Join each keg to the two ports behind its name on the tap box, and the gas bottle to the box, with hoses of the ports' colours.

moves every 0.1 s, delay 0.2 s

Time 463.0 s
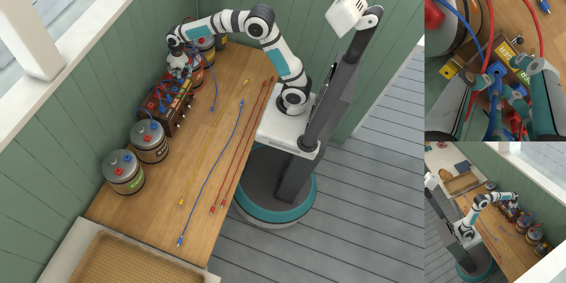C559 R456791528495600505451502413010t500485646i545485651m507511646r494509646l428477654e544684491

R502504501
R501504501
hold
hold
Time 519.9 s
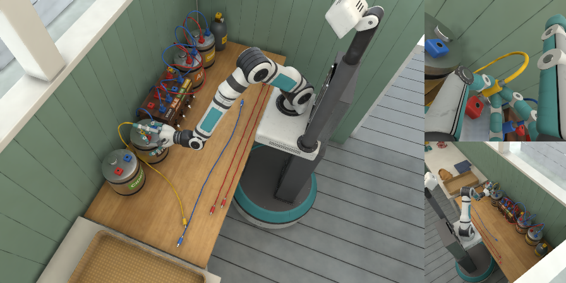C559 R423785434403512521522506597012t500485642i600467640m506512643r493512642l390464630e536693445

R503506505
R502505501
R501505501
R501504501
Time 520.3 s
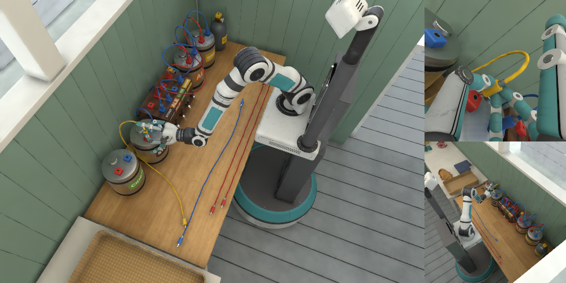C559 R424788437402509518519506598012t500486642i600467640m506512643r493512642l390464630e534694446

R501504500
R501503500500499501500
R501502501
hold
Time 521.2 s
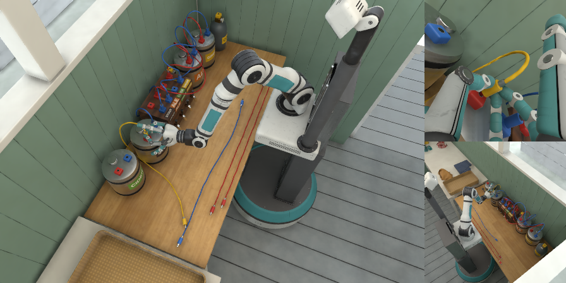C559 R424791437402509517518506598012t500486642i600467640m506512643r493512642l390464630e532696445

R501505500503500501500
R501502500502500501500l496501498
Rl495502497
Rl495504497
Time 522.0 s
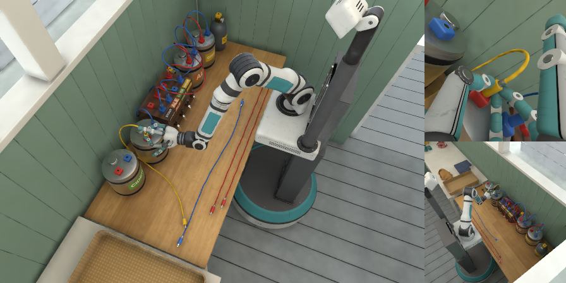C559 R424793436402507518518503598012t500485642i600467640m506512643r493512642l386465627e530698444

Rt500482500m505508499r493507499l507500504
Rt500495502m505508499r492506499l506499504
Rt500506501m505507499r491505498l504498502
Rt500510501m504505500r490505498l499498499
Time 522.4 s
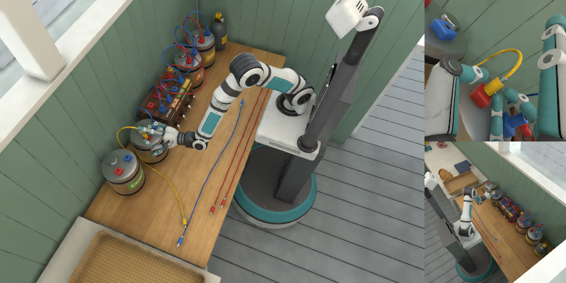C559 R424793436402507517518502598034t500468641i600467640m512520641r491517639l392464631e530698444

hold
Rt500505500r492511506l495502497
Rt500502500m500500501r490516508l493504496
R503503503500500501500r490517508l494504497
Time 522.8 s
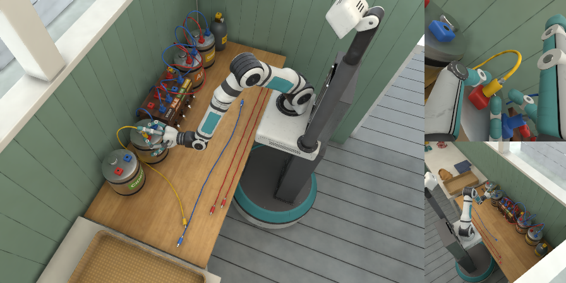C559 R424792436402507518518502598032t500477642i600467640m516525641r489517635l391462630e530698444

Rr488517506l496503497
Rr486513504l500502500
R502502503r486508502l505501503
R502500504r486503500l507499504
R502498504499500500500r488497497l508497504
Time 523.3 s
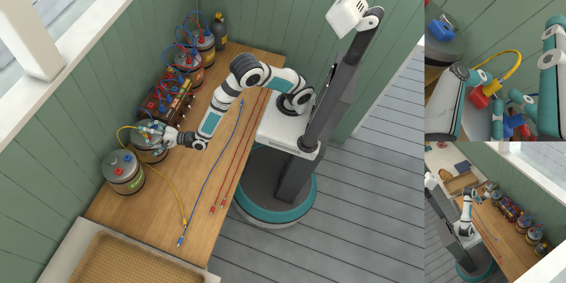C559 R424792436402507518518502598040t500479642i600467640m516525642r484530643l386465627e530698444

R502497504498499494500
R501497504498496488500
R501497504498489484500r512497499l492503496
R501496503498483482500r519499500l493502496
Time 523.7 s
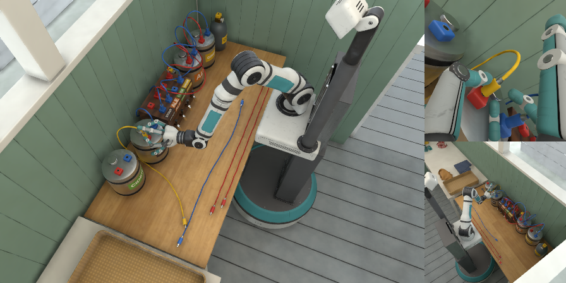C559 R424791436402511517517502598041t500479642i600467640m516525642r477526641l394462632e532696446

R500495504499482482500r518500501
R500496504501485486500r517501500
Rr510507500l500499500
Rt500498502m500499502r498502503
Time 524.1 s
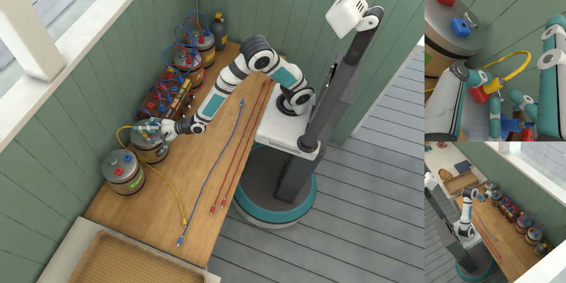C559 R424791437407537495496503600034t500479642i600467640m516525642r491522641l389465630e541685457

Rt500496503m500497503r490499504
Rt500496503m499496503r488497505
Rt500497502m499497503r493497503
Rr496498502
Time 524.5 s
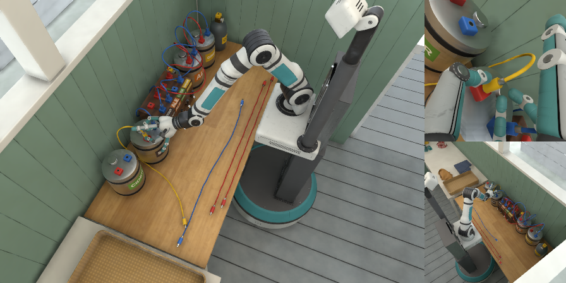C559 R424791437409541492492502600036t500476645i600467640m516524644r490524644l388464629e541684458

R502498501t500499501r495497502
R502497501500500498500r494497502
R501497501500498493500r494497502
R500497501500496487500r498499501
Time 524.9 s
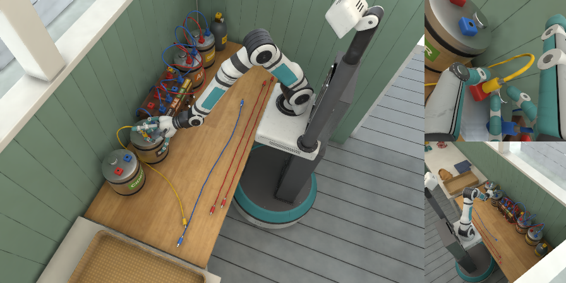C559 R424791437409541492492502600037t500474646i600467640m515522646r484521647l388464629e541684458

R499497501500494482500r503501499
R499496501501495479500
R499497500503497476500r504502499
R498497500504499474500
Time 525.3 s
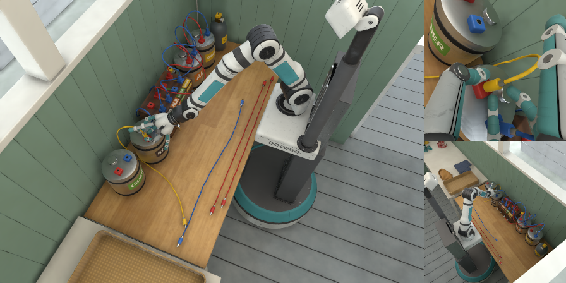C559 R424791437420559486486504599037t500474646i600467640m515522646r482520647l388464629e544682460

R498498501505500472500
R498499502507501471500
R499500500506500471500
R499501499506500473500
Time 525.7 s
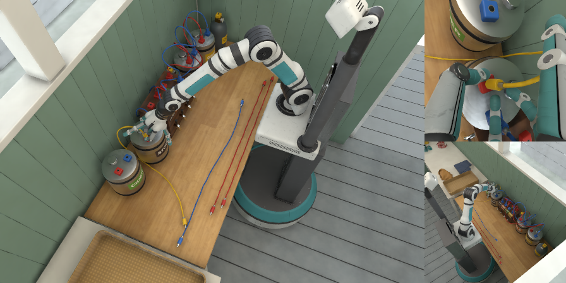C559 R423791437448585490486503599036t500474646i600467640m515522646r485521647l388464629e542683461

R499501500505500475500
R500501500504500480500
R501500500502500489500
R502499500
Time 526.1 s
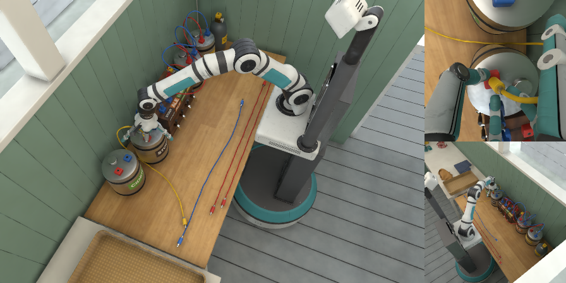C559 R423792437484599497487501599036t500474646i600467640m515522646r485521647l388464629e529695458

hold
hold
R499499500t500502500i513496489m499498500r502497500l499500500
R498499500t500505500m498496500r503495500
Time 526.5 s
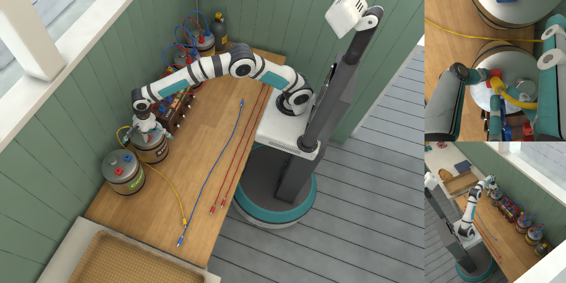C559 R423792437490599498487500599036t500474646i600467640m515522646r485521647l388464629e525699457

R499499500
Rt500505500m497496500r503495500
Rt500505500m497496500r504495500
Rt500505500m497496500r504495500
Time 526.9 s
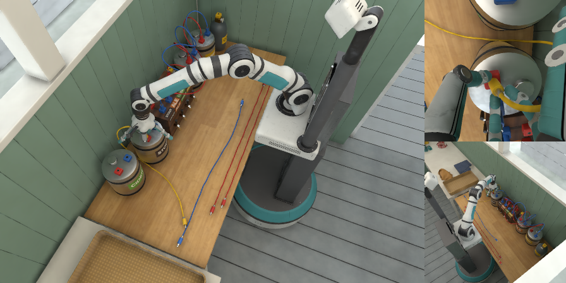C559 R422792437490599498487500599027t500479646i612464630m513518647r487517647l387463629e525700457

Rt500505500i501500499m497496500r504495499
Rt500505500m497496500r504495499
R503499500t500501500m497496500r504495500
R504499500t500499500m497495500r501499500
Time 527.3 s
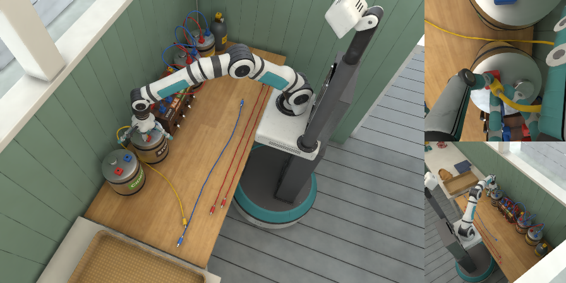C559 R422792437490599498487500599016t500484647i612464630m510514647r491512647l387463629e525700457

R505499500t500504498m498497498r502497498l501500501
R505499500t500508496i498500501m497496496r503496496l505501504
R504499500i496501504m497498497r502497497l506502505
Rt500505497i496501504m498498498r501497498l506502505
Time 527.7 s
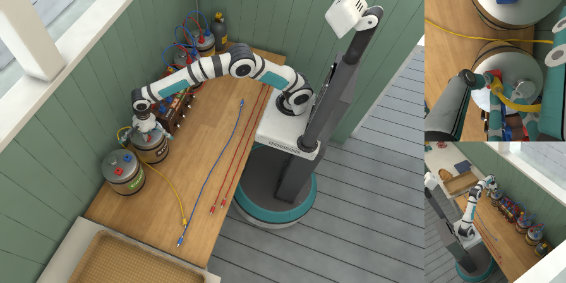C559 R423792436490599498487500599014t500484647i610464632m510512647r493511647l388464630e526699457

Rt500504498l506502505
Rl506502505
Rm498496498l506502504
Rt500507497m497495497r502495497l502501502
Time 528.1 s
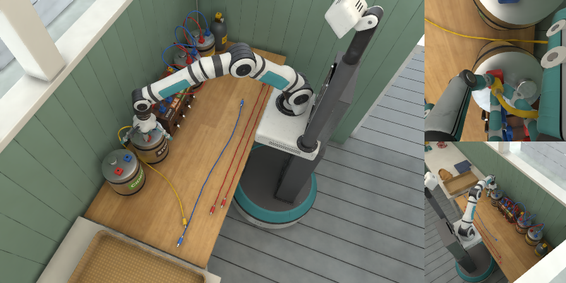C559 R424793436490599498487500599014t500485646i605466636m510513647r492511647l395466636e526699457

Rt500515491m492489492r507489492l501500501
Rt500523484i500500499m487482486r512482486l502501501
Rt500526481i498501501m485480484r513480484l501500501
Ri497501502l502501501
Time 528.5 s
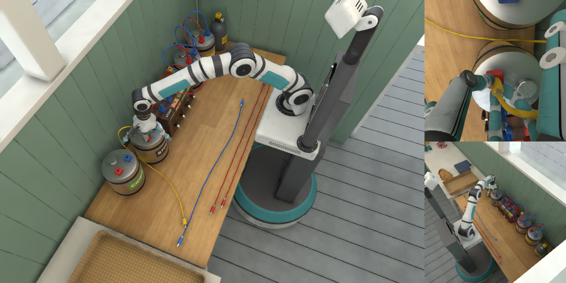C559 R424793436490599498487500599012t500486646i604466637m509513646r493510646l399467639e526699457

Rm486480484l504501502
Rt500525482i501500499m486479483r513480484l501501501
Rt500526481m485478482r514480483l498499499
Rt500527480i502499498r514479483
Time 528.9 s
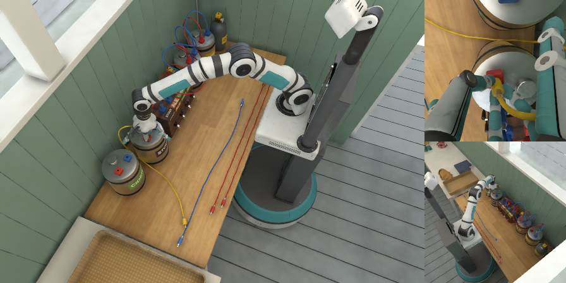C559 R424793436490599498487500599011t500487645i598468641m509513646r493510646l404469643e526699457

Rm484477481
Rt500528479r515478482
Rt500529478m484476480r515478481
Rt500529477m483476479
Rt500530477r516477480
Rt500530476m482475478r516477479
